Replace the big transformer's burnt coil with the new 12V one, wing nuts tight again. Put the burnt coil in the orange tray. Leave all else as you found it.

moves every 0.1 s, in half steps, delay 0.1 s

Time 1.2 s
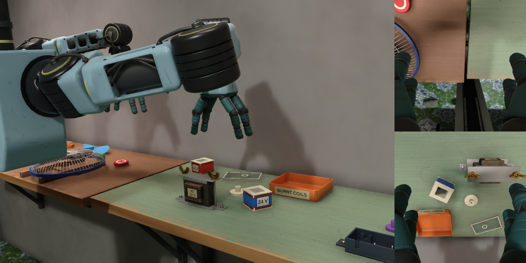C511 R511546479500600500424500565112t519434631i519566631m481566631r481434631e503503404 L443538554500600500575500434112t519566631i519434631m481434631r481566631e370493575

hold
hold
hold
hold
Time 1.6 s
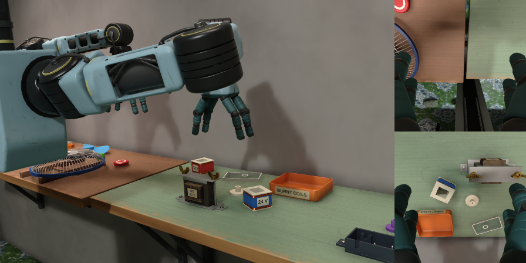C511 R511546480500600500424500565112t519434631i519566631m481566631r481434631e503503404 L443538555500600500575500434112t519566631i519434631m481434631r481566631e370494575

hold
R498498499501512498500t500511500i500490500m500490500r500510500
R496498502502526497500t500512500i500488500m500488500r500512500
R496498502506552492500t500511500i500489500m500489500r500511500
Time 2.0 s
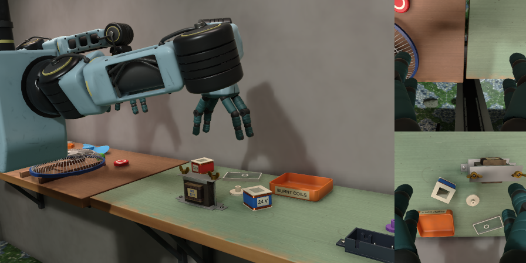C511 R511546480501600500429500570101t519442632i519559632m481559632r481441632e503503404 L443538555500600500575500434112t519566631i519434631m481434631r481566631e370494575

R496500502508574489500t500510499i500490499m500490499r500510499
R498500503509590484500t500511500i500489500m500489500r500511500
R497498505507598483500t500511500i500489500m500489500r500511500
R495498507505600482500t500512500i500488500m500488500r500512500
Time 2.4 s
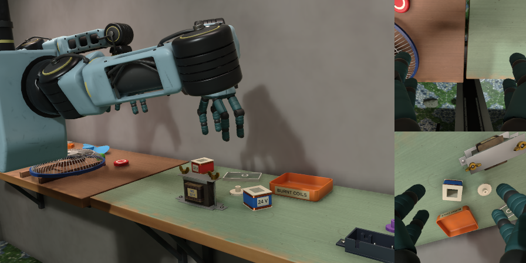C511 R511546480510599502470501595076t519455631i519547631m481547631r481453631e503504404 L443538555500600500575500434112t519566631i519434631m481434631r481566631e370494575

R495498507503602482500t500512500i500489500m500489500r500511500e509482526
R497498508498602482500t500512500i500489500m500489500r500511500e512474538
R497498508497602480500t500511500i500489500m500489500r500512500e513468548
R497498508494602481500t500505500i500489500m500489500r500511500e514468556
